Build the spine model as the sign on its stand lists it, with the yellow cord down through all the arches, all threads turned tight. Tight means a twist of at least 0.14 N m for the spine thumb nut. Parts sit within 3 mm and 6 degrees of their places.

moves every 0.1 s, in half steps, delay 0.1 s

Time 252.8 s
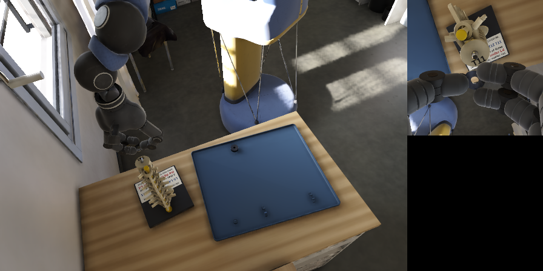C555 R438652349500600500400500504006t500482658i515511660m485509660e461535463

hold
hold
R501506489496500501500
R502516477494500502500
R500522479494500502500
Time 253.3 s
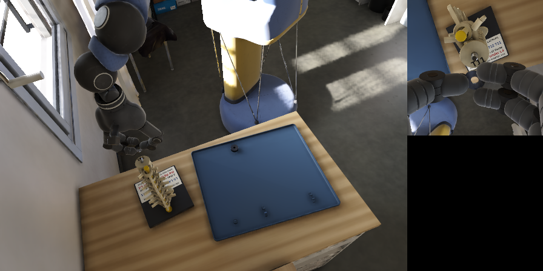C555 R438653347500600498400500504006t500482658i515511660m485509660e460537461

R501522489
R499516498
R501510502498500501500
R501504504
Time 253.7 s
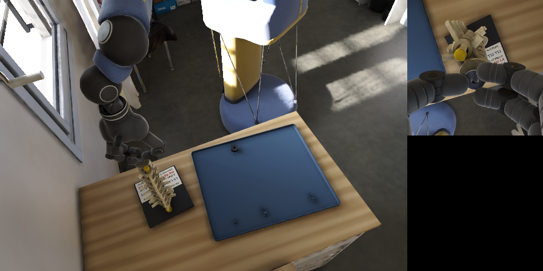C555 R438658344499600497400499504006t500482658i515511660m485509660e459539460

hold
hold
hold
R499504502
